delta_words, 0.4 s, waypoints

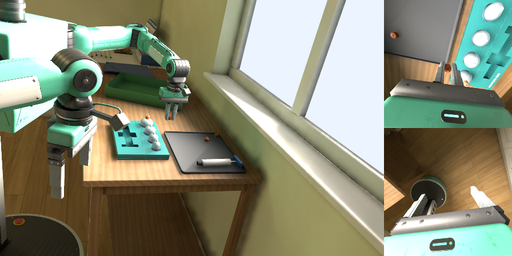R -169 391 555, 0 100 0, -11 0 -99, 110. L 5 534 1259, 0 100 1, -94 0 -33, 16. Base. Camera 633, 7 41 91, 98 -18 0

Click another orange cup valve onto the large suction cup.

R near 1 tipaway 0 L left 64 down 1 near 29 tipleft 1 close 16 B500500500
